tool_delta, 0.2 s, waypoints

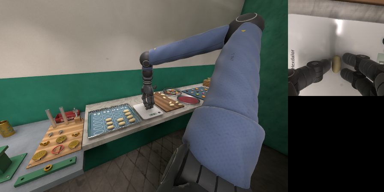R 24 363 669, 0 100 0, 49 0 -87, 18, tips 0 -20 177, 15 20 178, -15 19 179. Base. Head -56 22. Camera 406, 0 38 92, 100 0 0

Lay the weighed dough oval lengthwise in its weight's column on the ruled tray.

R500500500500500500501t500499500i500500500m500501500
